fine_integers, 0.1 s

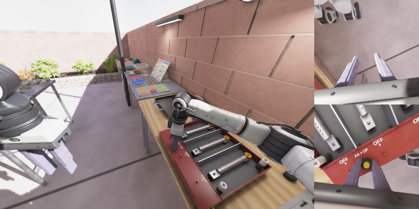R 508 -108 920, 0 0 -100, -95 31 0, 29. L 331 269 1065, 0 0 -100, 0 100 0, 47. Base. Camera 160 -3 1381, 85 -3 -52, -3 -100 0
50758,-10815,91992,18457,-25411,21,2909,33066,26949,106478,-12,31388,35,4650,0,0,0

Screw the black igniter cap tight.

50661,-10718,91992,18532,-25363,14,4409,33057,26946,106475,-1,31371,55,4650,19,9,2
